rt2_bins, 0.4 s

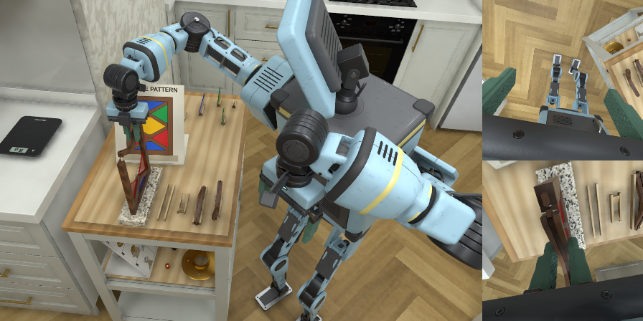R 435 -460 1130, 2 2 -100, -70 71 0, 15. L 402 141 1324, 1 -1 -100, 0 -100 1, 110. Base. Camera 773 402 1919, -48 -52 -71, -76 65 4

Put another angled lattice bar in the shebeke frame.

0 126 126 122 123 132 128 255 128 128 128 128 128 128 0 128 128 128
